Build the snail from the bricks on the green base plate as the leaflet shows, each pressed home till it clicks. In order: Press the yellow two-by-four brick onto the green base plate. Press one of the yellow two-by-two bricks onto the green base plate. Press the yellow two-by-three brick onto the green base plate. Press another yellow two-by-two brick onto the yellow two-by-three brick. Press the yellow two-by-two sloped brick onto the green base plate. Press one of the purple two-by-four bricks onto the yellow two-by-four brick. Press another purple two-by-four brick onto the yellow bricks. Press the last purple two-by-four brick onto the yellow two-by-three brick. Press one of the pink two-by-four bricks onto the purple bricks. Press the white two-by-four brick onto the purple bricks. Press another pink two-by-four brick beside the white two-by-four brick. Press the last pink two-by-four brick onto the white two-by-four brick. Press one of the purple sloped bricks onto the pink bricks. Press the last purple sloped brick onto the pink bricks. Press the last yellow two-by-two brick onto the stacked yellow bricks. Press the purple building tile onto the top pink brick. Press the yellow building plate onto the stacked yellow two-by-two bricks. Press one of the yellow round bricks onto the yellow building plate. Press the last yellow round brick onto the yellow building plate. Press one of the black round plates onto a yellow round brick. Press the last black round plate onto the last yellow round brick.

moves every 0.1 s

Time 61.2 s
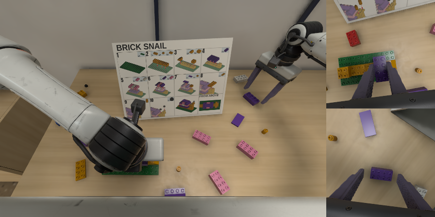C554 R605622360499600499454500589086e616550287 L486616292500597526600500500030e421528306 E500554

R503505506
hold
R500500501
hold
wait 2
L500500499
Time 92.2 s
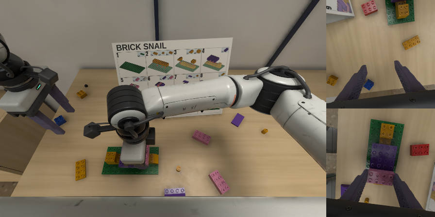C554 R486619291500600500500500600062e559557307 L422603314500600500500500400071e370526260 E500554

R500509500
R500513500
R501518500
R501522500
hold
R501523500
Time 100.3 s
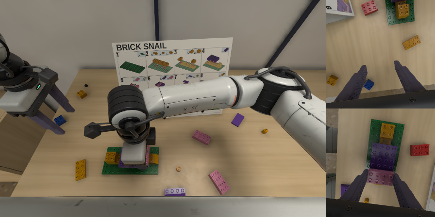C554 R486619291499600500500500600062e559558306 L422603314500600500500500400071e370526260 E500554

R499504500
R499505501
R500509501
R500513500
R500518500
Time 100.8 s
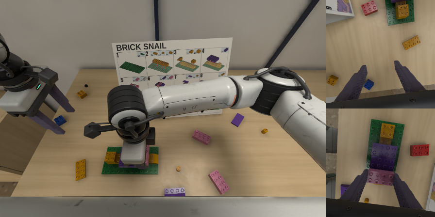C554 R486619292499600500500500600062e559558307 L422603314500600500500500400071e370526261 E500554

R500522500
hold
R500523500
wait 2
R500512500
R500502500
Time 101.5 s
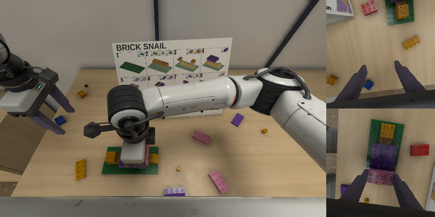C554 R485619292499600500500500600062e559558307 L422603314499600500500500400071e370527261 E500554

R500497500
R500493500
hold
hold
hold
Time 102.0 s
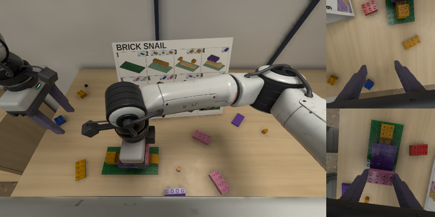C554 R486617291500600500500500600062e559556307 L422603314500600500500500400071e370526260 E500554

R499502500
R498504500
R499505500
R500505500
R500503501
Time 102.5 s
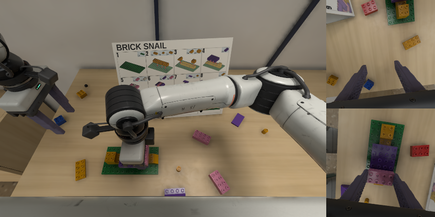C554 R485619291500600500500500600062e559557306 L422603314500600500500500400071e370526260 E500554

hold
hold
R501500499
R500500499
R499501499
R499501500
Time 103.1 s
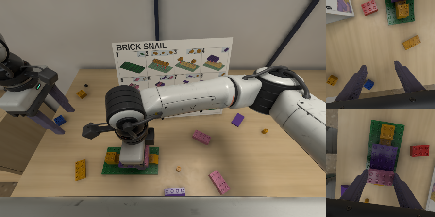C554 R485619291500600500500500600062e558557306 L422603314500600500500500400071e370526260 E500554

R500501501
R500505501
R500509500
R501513500
R501517500
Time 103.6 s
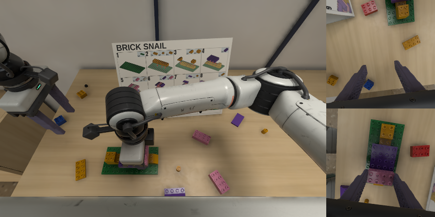C554 R485620291500600501500499600062e558558307 L422603314500600500500500400071e370526261 E500554

R501515500
R501515500499500499500
hold
hold
R500508500
R500502500499500500510
